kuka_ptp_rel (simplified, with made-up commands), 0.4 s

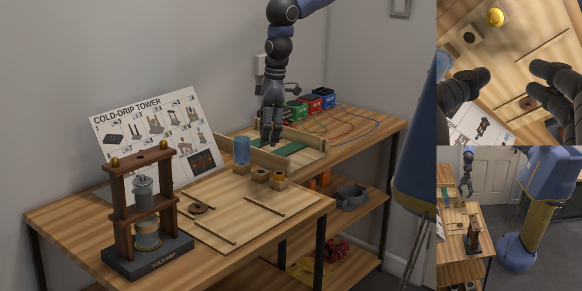R joints 103 40 -117 117 -63 -3 27, 684 -172 982, 7 9 -99, -73 68 1, 44, tips 0 -34 176, 15 33 178, -15 32 178. Torso joints 807. Camera -163 981 1560, 62 -68 -39, -75 -66 -2

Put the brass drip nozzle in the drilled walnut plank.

PTP_REL {A1 -4.40, A2 4.84, A3 -2.95, A4 -1.06, A5 4.46, A6 -5.64, A7 -4.43}
GRIP(44.2)
